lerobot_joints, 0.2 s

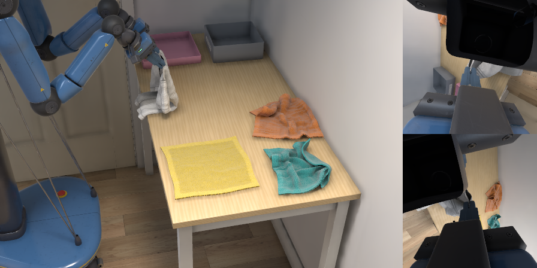R joints -25 6 126 -9 -89 -72, 534 -47 202, 67 13 -74, 74 0 67, 2. L joints -25 5 126 -10 -90 -71, 528 50 201, 67 -12 -74, -74 0 -67, 3. Torso joints 659. Base. Camera 347 -1657 1093, 16 79 -60, 98 -20 0
{"right_j1.pos": -24.7, "right_j2.pos": 5.6, "right_j3.pos": 125.6, "right_j4.pos": -9.5, "right_j5.pos": -89.3, "right_j6.pos": -71.7, "right_grip.pos": 3, "left_j1.pos": -24.9, "left_j2.pos": 4.7, "left_j3.pos": 126.5, "left_j4.pos": -10.0, "left_j5.pos": -89.6, "left_j6.pos": -71.1, "left_grip.pos": 3, "t1.pos": 658.9, "forward.pos": 0.0, "left.pos": 0.0, "turn_left.pos": 0.0}

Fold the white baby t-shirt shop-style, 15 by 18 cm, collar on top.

{"right_j1.pos": -25.5, "right_j2.pos": 4.0, "right_j3.pos": 127.4, "right_j4.pos": -10.0, "right_j5.pos": -89.8, "right_j6.pos": -71.1, "right_grip.pos": 5, "left_j1.pos": -25.9, "left_j2.pos": 3.2, "left_j3.pos": 128.3, "left_j4.pos": -10.6, "left_j5.pos": -90.1, "left_j6.pos": -70.5, "left_grip.pos": 5, "t1.pos": 658.9, "forward.pos": 11.4, "left.pos": 0.0, "turn_left.pos": 0.0}
